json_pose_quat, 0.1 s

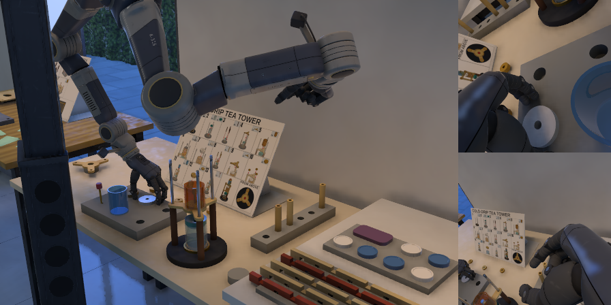R 384 -322 471, -44 63 -64, 82 57 0, 13, tips 15 27 124, 16 67 125, 6 43 74, -10 40 66, -21 39 59. L 167 206 44, 0 -1 -100, -73 68 -1, 73, tips 15 -2 124, 24 -91 126, 6 -91 125, -10 -40 66, -21 -39 59. Base. Camera -110 -1365 772, 31 89 -35, 94 -34 -2
{"right": {"position": [0.384, -0.322, 0.471], "rotation": [0.374, -0.420, -0.803, -0.196], "gripper": 0.013, "thumb": [0.015, 0.027, 0.124], "index": [0.016, 0.067, 0.125], "middle": [0.006, 0.043, 0.074], "ring": [-0.010, 0.040, 0.066], "little": [-0.021, 0.039, 0.059]}, "left": {"position": [0.167, 0.206, 0.044], "rotation": [0.000, -0.398, 0.918, -0.004], "gripper": 0.073, "thumb": [0.015, -0.002, 0.124], "index": [0.024, -0.091, 0.126], "middle": [0.006, -0.091, 0.125], "ring": [-0.010, -0.040, 0.066], "little": [-0.021, -0.039, 0.059]}, "base": [0.000, 0.000, 0.000]}

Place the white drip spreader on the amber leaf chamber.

{"right": {"position": [0.384, -0.322, 0.472], "index": [0.015, 0.066, 0.125]}, "left": {"position": [0.166, 0.206, 0.042], "rotation": [0.000, -0.398, 0.918, 0.001], "gripper": 0.051, "thumb": [0.015, -0.015, 0.124], "index": [0.024, -0.079, 0.126], "middle": [0.006, -0.079, 0.125]}}
